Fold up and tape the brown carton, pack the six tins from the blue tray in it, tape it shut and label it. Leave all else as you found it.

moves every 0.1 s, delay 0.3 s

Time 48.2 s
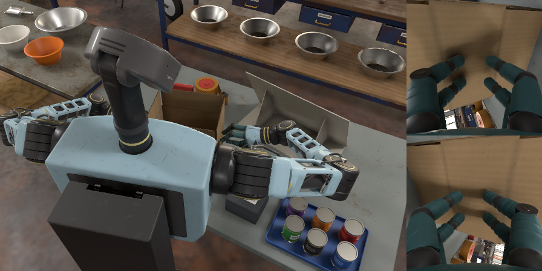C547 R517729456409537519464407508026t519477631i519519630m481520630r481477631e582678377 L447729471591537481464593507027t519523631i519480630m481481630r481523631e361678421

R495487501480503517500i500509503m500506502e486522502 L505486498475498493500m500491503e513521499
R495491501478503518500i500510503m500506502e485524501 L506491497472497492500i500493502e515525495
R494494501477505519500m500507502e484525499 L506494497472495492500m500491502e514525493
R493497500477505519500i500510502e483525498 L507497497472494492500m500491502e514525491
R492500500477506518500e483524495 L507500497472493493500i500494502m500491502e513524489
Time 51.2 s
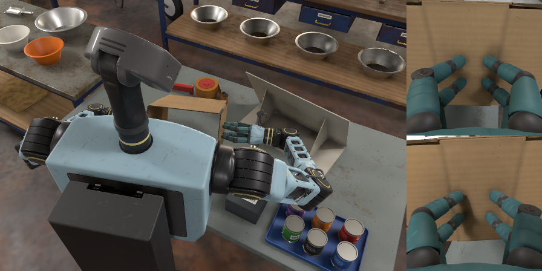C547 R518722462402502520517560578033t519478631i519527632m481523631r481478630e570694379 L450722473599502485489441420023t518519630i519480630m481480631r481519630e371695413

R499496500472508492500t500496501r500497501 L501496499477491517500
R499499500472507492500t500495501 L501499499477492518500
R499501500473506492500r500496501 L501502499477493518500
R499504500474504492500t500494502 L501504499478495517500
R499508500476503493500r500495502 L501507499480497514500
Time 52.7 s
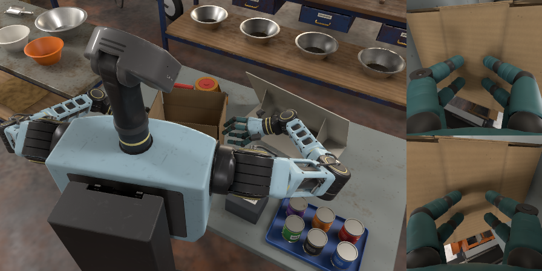C547 R520727462410541516541591494032t519475631i519523632m481523631r481476632e578682380 L448727474590542486541409492025t518520630i519478631m481478631r481519630e362682418

R496505499t499500501r500501500 L502505498
R501503498 L498503499
R508501497t500499501r500501500 L491501500
R519498495t500499500 L480498502
R528495493t501501499r500501499 L471495504t500501500i500499501m500499500r500502501e491490498
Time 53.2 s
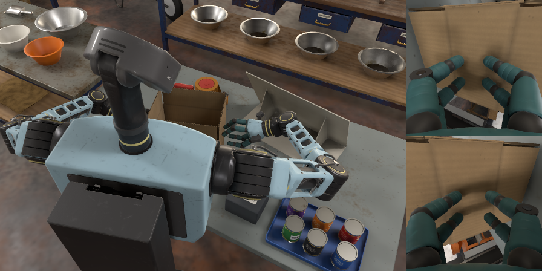C547 R520729462410541516541591494031t518476631i519523632m481523631r481475631e577683381 L448729474590542486541409492026t518520630i519478631m481478631r481520630e363683418

R523496494t501502499 L476496503
L487497501
R503499499t500501500 Lm500499500
hold
hold
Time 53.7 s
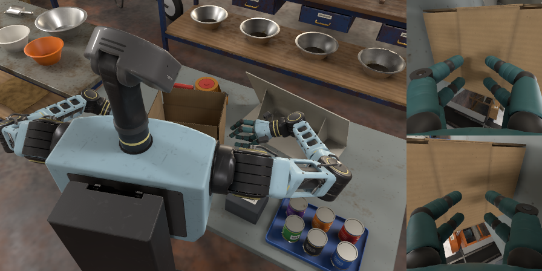C547 R528729461411542515542591493031t519476631i519523632m481523631r481476631e579682379 L440729475589542486542409492029t518522631i519477631m481478631r481522631e360680417

R500493499510494493500t500505500i500494500m500496501r500504501 L499494500512506502500t500506500i500494500m500494500r500506500
R499486499520489487500m500496501 L498487500523512505500t500518500i500483500m500483500r500517500
R499481499528484483500t500506500i500494500m500495500 L498482501532517507500t500529500i500471500m500472500r500529500
R499480499529481482500t500505500i500494500m500494500r500505500 L497481501533519508500t500535500i500464500m500464500r500536500
R499480500528479482500t500505500i500494500m500494500r500506500 L497481501533520507500t500527500i500474500m500474500r500526500
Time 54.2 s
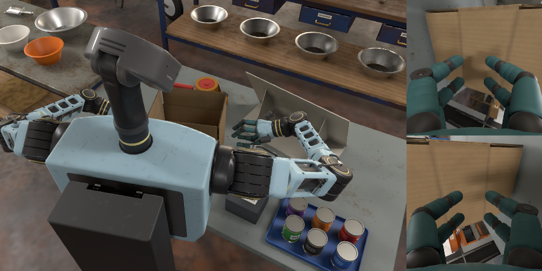C547 R529728461411543515543590496028t519478631i519522632m481522631r481477631e579681379 L439728475589543485542410489031t518524631i519476632m481476631r481524631e360680417

R499480500527478481500t500505500i500494500m500494500r500506500 L498481502532521507500i500482498m500481498r500518498
R499480501527477482500t500505500i500494500m500494500r500506500 L498481502531523508500
R499480500526476482500t500505500i500494500m500494500r500506500 L498481501530524508500i500495499m500495499r500505499
R499480500525475483500t500506500i500494500m500494500r500506500 L498481501529525508500
R499480499523474483500t500506500i500495500m500494500r500506500 L498481501528526508500
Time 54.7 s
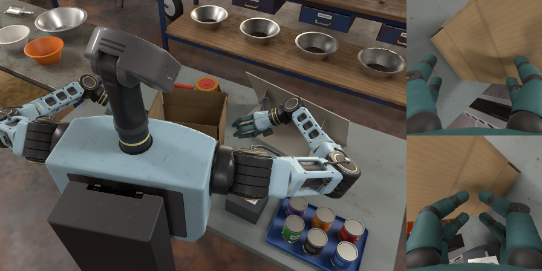C547 R528721461421560513559568545011t519486631i519513632m481514632r481485631e582676378 L438721476579560487541433438110t518565632i519439632m481439632r481561632e357675418

R498480500522473483500t500505500m500495500r500506500e501488510 L498481501527527509500
R498480500521472483500t500504498i500493497m500494497r500506497 L498482501526528509500
R498480500520471483500t500512494i500481490m500483491r500517491 L498482501524529509500
R498480499519470483500t500518490i500473483m500474484r500526484 L498481501523530509500
R499480500518469483500t500524485i500465474m500466475r500534476 L498481501522531509500e507489513
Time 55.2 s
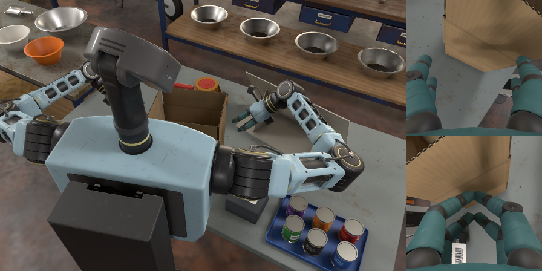C547 R528713461434575511546528584000t519493632i519507632m481507632r481492632e583672381 L437713477566575489516472405112t518566632i519434631m481434631r481566631e357671420

R499481500517468484500r500533476 L498481501521531510500e508490513
R498481500516467484500 L498482501520532510500
R498481500514467484500t500522486 L498482501519533510500
R498480500513467484500 L498482501517534510500
R498481500511466484500 L498482501516534511500
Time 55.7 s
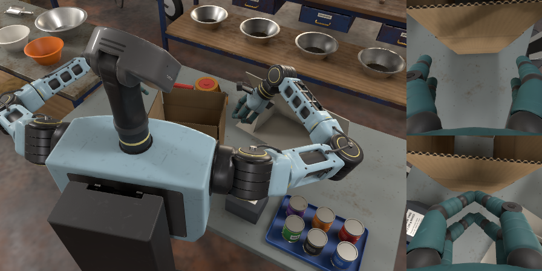C547 R528704462450586508506494600000t519496630i519505631m481504631r481495630e583668386 L435706478550586491473506404112t518566632i519434631m481434631r481566631e359667424

R498481500510465485500 L498482501515534511500
R498481501508465485500 L498482501513535512500
R498481501507464485500 L498481501512535512500
R497481501506464485500 L499482501510536512500
R497481502504464486500 L498482501509536512500
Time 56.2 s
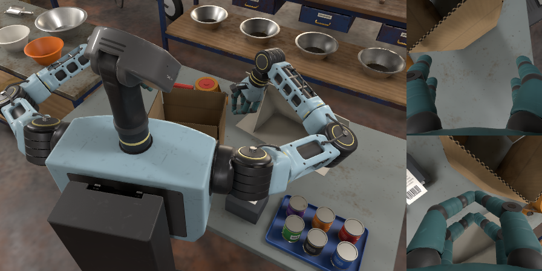C547 R528697462469595505453480586000t519496630i519505631m481504631r481495630e580664393 L434699479532595495428520434112t518566632i519434631m481434631r481566631e363664430

R497482503503464486500e488478520 L499482501507537512500e516486514
R495486506501463486500e487473521 L499482501506537512500e513477512
R495490508500465487500e486470519 L498483500505535512500e510470511
R496494507500475491500e489479514 L499488500503524509500e507476507
Re494489507 L499493499
